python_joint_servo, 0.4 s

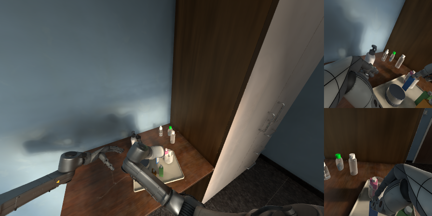R joints 25 -1 -29 90 -37 -115 127, 619 -171 126, 47 -7 -88, -14 -99 0, 1, tips 17 39 134, 17 66 135, 6 47 80, -11 44 70. L joints 53 47 -80 73 -19 30 144, 650 71 143, -36 -73 -57, -90 44 0, 104, tips 9 10 133, 25 -112 135, 6 -113 135, -11 -113 131. Torso joints 787. Base. Camera 142 -30 742, 82 -31 -48, -35 -94 0
right.servo_j([0.433, -0.023, -0.508, 1.576, -0.643, -2.004, 2.213])
right.gripper.move(0.001)
right.move_thumb(0.017, 0.039, 0.134)
right.move_index(0.017, 0.066, 0.135)
right.move_middle(0.006, 0.047, 0.080)
right.move_ring(-0.011, 0.044, 0.070)
left.servo_j([0.918, 0.822, -1.402, 1.272, -0.326, 0.528, 2.519])
left.gripper.move(0.104)
left.move_thumb(0.009, 0.010, 0.133)
left.move_index(0.025, -0.112, 0.135)
left.move_middle(0.006, -0.113, 0.135)
left.move_ring(-0.011, -0.113, 0.131)
torso.move(0.787)
base.move(0.000, 0.000, 0.000)

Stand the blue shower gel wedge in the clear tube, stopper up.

right.servo_j([0.389, 0.127, -0.506, 1.928, -0.468, -1.874, 1.766])
right.gripper.move(0.000)
right.move_thumb(0.019, 0.056, 0.128)
right.move_index(0.020, 0.051, 0.130)
right.move_middle(0.007, 0.047, 0.074)
right.move_ring(-0.011, 0.044, 0.065)
left.servo_j([0.920, 0.824, -1.403, 1.275, -0.326, 0.526, 2.522])
torso.move(0.786)
